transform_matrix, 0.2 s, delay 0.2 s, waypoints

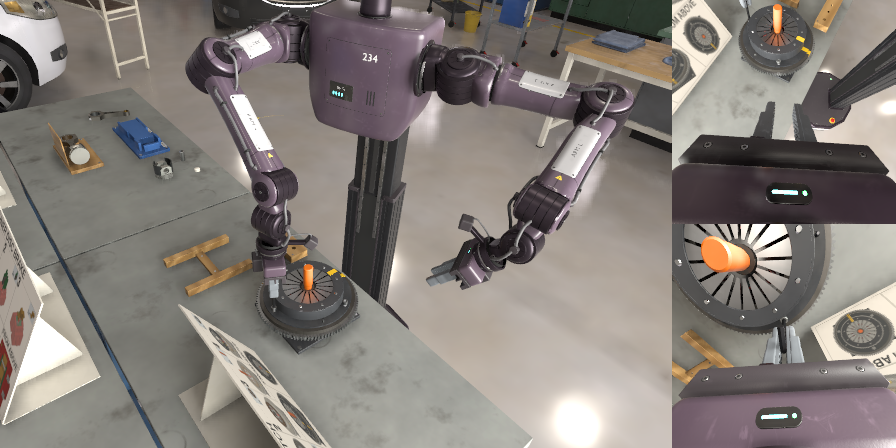R 482 -12 141, 1 0 -100, 77 64 0, 6. L 359 327 251, 0 -67 -74, -100 0 0, 24. Base. Camera 1138 446 951, -72 -34 -61, -46 89 5
right matrix: -0.637 0.771 0.008 0.482 0.771 0.637 -0.002 -0.012 -0.007 0.005 -1.000 0.141; gripper: 0.006
left matrix: -0.002 -1.000 -0.004 0.359 -0.739 0.004 -0.673 0.327 0.673 0.001 -0.739 0.251; gripper: 0.024
base: 0.000 0.000 0.000

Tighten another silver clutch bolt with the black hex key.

right matrix: -0.633 0.774 0.008 0.482 0.774 0.633 -0.002 -0.012 -0.007 0.005 -1.000 0.139; gripper: 0.000
left matrix: 0.004 -1.000 0.000 0.360 -0.743 -0.003 -0.669 0.327 0.669 0.003 -0.743 0.251
